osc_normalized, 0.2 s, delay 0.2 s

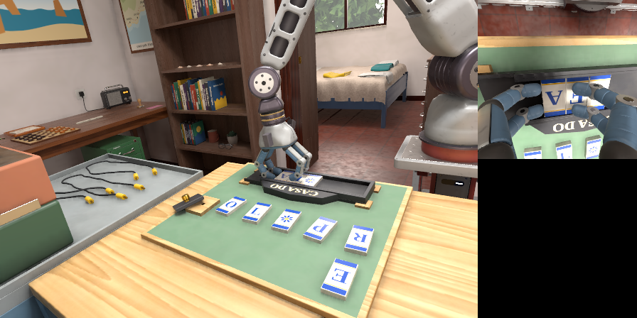R 569 -353 25, 0 15 -99, 1 99 15, 42, tips 18 -29 131, 18 28 131, -18 29 130, -18 -29 131. Base. Camera 1200 -4 369, -73 -58 -36, -58 81 -12

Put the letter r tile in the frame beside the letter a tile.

[0.031, 0.043, 0.078, -0.026, -0.001, 0.007, 0.34, 0.000, 0.000, 0.000, 0.000, 0.000, 0.000, 0.000, 0.000, 0.000, 0.000, 0.000, 0.000, 0.000, 0.000, 0.000]
